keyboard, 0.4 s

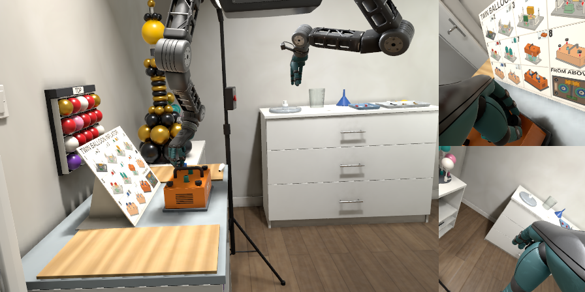R 341 82 1591, 0 100 0, 7 0 100, 96, tips 15 -12 123, 21 106 124, 4 106 125, -13 107 122. L -180 360 1324, -1 100 -1, 54 2 84, 17, tips 15 -29 124, 23 -60 125, 6 -62 125, -10 -42 56. Base. Camera 476, -1 22 98, 100 6 0

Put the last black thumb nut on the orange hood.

L> f9 x15
